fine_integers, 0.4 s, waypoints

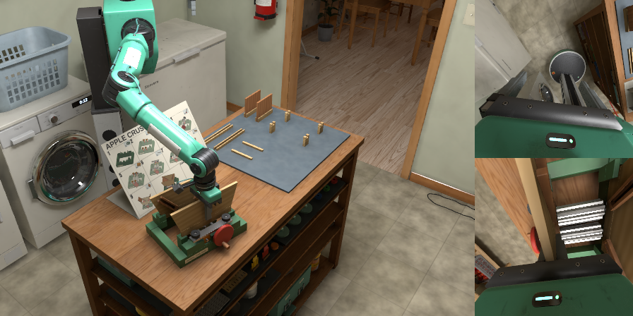R 213 -911 126, -1 -1 -100, -44 90 -1, 9. L 352 278 429, -1 0 -100, 0 -100 0, 110. Base. Camera 69 -2018 1138, 18 80 -58, 98 -22 0
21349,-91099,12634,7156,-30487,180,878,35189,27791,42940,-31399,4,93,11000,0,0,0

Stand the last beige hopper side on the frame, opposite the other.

21410,-91134,12523,7244,-30491,80,0,35196,27844,42924,-31397,-6,14,11000,-3,8,-4
